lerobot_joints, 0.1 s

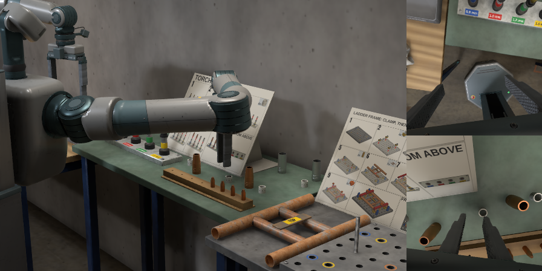R joints 116 76 -111 117 -83 91 -106, 480 -456 66, 0 0 -100, -56 -83 0, 36. L joints 135 34 -99 128 129 -82 87, 383 119 241, 0 0 -100, 0 -100 0, 128. Torso joints 603. Base. Camera -1234 -1517 757, 80 53 -29, 55 -83 -1
{"right_j1.pos": 115.8, "right_j2.pos": 75.6, "right_j3.pos": -110.9, "right_j4.pos": 116.6, "right_j5.pos": -82.6, "right_j6.pos": 90.7, "right_j7.pos": -105.8, "right_grip.pos": 28, "left_j1.pos": 134.5, "left_j2.pos": 34.4, "left_j3.pos": -99.3, "left_j4.pos": 127.5, "left_j5.pos": 129.2, "left_j6.pos": -82.3, "left_j7.pos": 87.4, "left_grip.pos": 100, "t1.pos": 603.3, "forward.pos": 0.0, "left.pos": 0.0, "turn_left.pos": 0.0}

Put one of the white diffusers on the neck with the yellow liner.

{"right_j1.pos": 114.1, "right_j2.pos": 78.1, "right_j3.pos": -111.5, "right_j4.pos": 115.9, "right_j5.pos": -85.1, "right_j6.pos": 89.8, "right_j7.pos": -108.8, "right_grip.pos": 28, "left_j1.pos": 134.5, "left_j2.pos": 34.5, "left_j3.pos": -99.4, "left_j4.pos": 127.5, "left_j5.pos": 129.1, "left_j6.pos": -82.3, "left_j7.pos": 87.3, "left_grip.pos": 100, "t1.pos": 603.4, "forward.pos": 0.0, "left.pos": 0.0, "turn_left.pos": 0.0}
